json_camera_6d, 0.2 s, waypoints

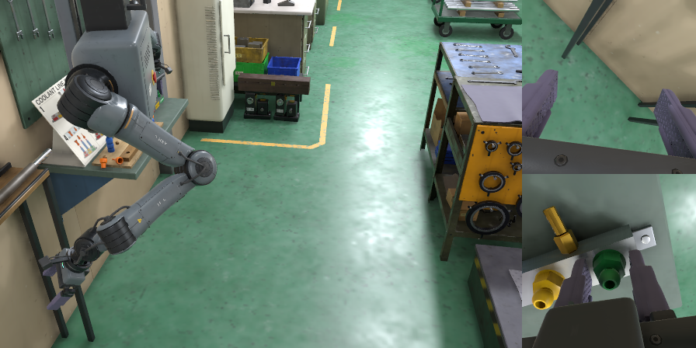R -497 -386 2378, 1 84 54, 32 -51 80, 41. L -565 310 1339, -66 63 40, -36 -73 58, 94. Base. Camera 1791, -1 -85 -53
{"right": {"position": [-0.497, -0.386, 2.378], "rotation": [-0.946, -0.168, 0.277, 0.324, -0.510, 0.797], "gripper": 0.041}, "left": {"position": [-0.565, 0.310, 1.339], "rotation": [-0.660, -0.240, -0.712, -0.356, -0.735, 0.577], "gripper": 0.094}, "base": [0.000, 0.000, 0.000]}

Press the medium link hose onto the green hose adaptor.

{"right": {"position": [-0.498, -0.406, 2.354], "rotation": [-0.948, -0.165, 0.272, 0.318, -0.509, 0.800], "gripper": 0.041}, "left": {"position": [-0.565, 0.309, 1.339], "rotation": [-0.660, -0.240, -0.712, -0.356, -0.735, 0.577], "gripper": 0.094}, "base": [0.000, 0.000, 0.000]}
